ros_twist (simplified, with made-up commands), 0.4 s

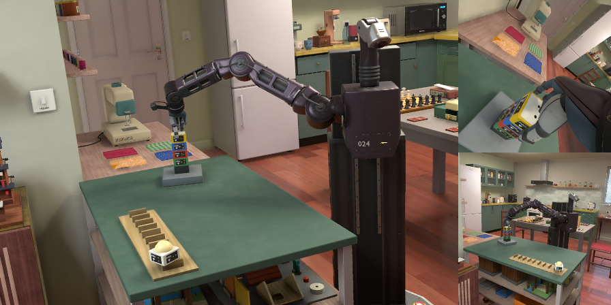R -124 -699 180, 1 0 -100, -98 -20 -1, 39, tips 9 1 104, 18 79 105, 5 26 65, -11 80 102, -17 32 45. Base. Camera 1893 -222 667, -95 -13 -27, -11 99 -8

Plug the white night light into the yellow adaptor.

twist: {linear: {x: 0.085, y: -0.039, z: 0.109}, angular: {x: 0.00, y: 0.00, z: 0.43}}
gripper: {position: 0.039}
thumb: {thumb_x: 0.000, thumb_y: 0.000, thumb_z: 0.000}
index: {index_x: 0.000, index_y: 0.000, index_z: 0.000}
middle: {middle_x: 0.000, middle_y: 0.000, middle_z: 0.000}
ring: {ring_x: 0.000, ring_y: 0.000, ring_z: 0.000}
little: {little_x: 0.000, little_y: 0.000, little_z: 0.000}
cmd_vel: {linear: {x: 0.000, y: 0.000}, angular: {z: 0.000}}
